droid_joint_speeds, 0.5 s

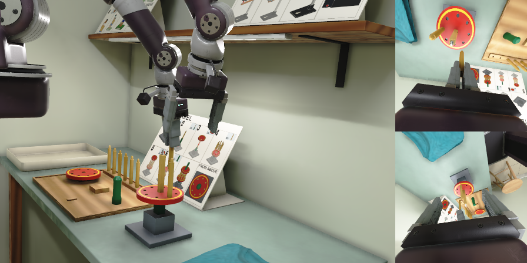R joints 29 9 46 92 29 43 -127, 389 -287 1103, 8 33 -94, -97 25 1, 94. L joints -37 46 24 70 -11 34 46, 475 -98 1024, 15 1 -99, 0 100 1, 12. Torso joints 875. Base. Camera -96 -923 1225, 61 77 -17, 79 -61 7

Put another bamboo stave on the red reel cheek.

[0.00, 0.00, 0.00, 0.00, 0.00, 0.00, 0.00, 0.00, -0.20, 0.26, -0.10, -0.26, -0.01, 0.12, 0.20, 1.00, 0.000, 0.000, 0.000, 0.000]
